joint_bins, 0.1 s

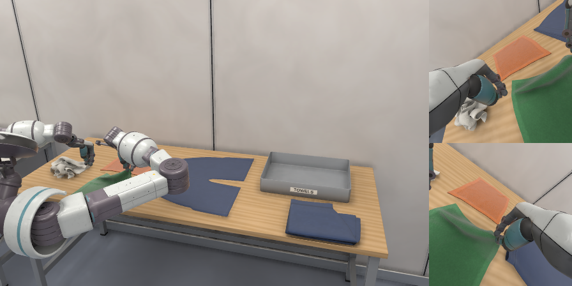R joints 133 45 -88 111 63 -80 68, 789 -110 915, 0 0 -100, 100 2 0, 0, tips 25 54 151, 35 70 155, 6 63 152. L joints -42 132 86 113 64 -77 70, 783 133 916, 1 -1 -100, -100 -2 -1, 0, tips 21 -66 147, 35 -61 153, 6 -61 151. Torso joints 251. Base. Camera -722 -1092 1799, 87 29 -40, 31 -95 -2

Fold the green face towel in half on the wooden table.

129 129 128 131 129 127 130 0 128 128 128 128 128 128 128 128 128 129 127 128 131 129 126 129 0 128 128 128 128 128 128 128 128 128 129 128 128 128
